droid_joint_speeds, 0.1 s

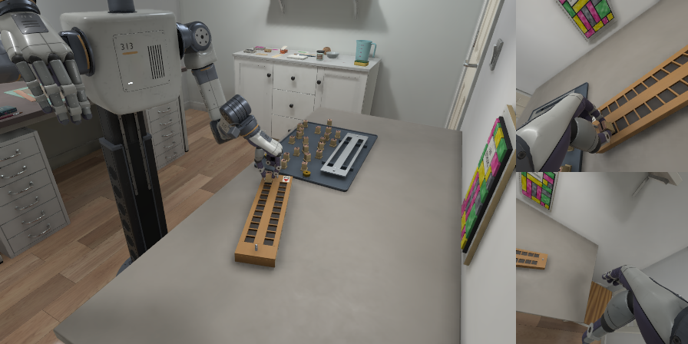R joints 99 74 -63 119 -97 93 -137, 469 -327 1262, 0 0 -100, 100 0 0, 96, tips 15 -12 123, 21 106 124, 4 106 125, -13 107 122, -28 104 102. L joints 11 10 -26 121 -18 -106 51, 476 171 920, 0 0 -100, -84 -54 0, 4, tips 16 -34 124, 15 -62 125, 7 -45 63, -10 -43 56, -22 -42 51. Torso joints 771. Base. Camera 1046 -487 1434, -59 63 -50, 73 69 1

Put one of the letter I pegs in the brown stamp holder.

[0.00, -0.01, 0.00, 0.00, 0.00, 0.00, 0.00, 0.00, 0.000, 0.000, 0.000, 0.000, 0.000, 0.000, 0.000, 0.000, 0.000, 0.000, 0.000, 0.000, 0.000, 0.000, 0.000, -0.01, 0.00, 0.01, -0.01, 0.01, 0.02, 0.00, 1.00, 0.000, 0.000, 0.000, 0.000, 0.000, 0.000, 0.000, 0.000, 0.000, 0.000, 0.000, 0.000, 0.000, 0.000, 0.000, 0.000, 0.000, 0.000, 0.00]
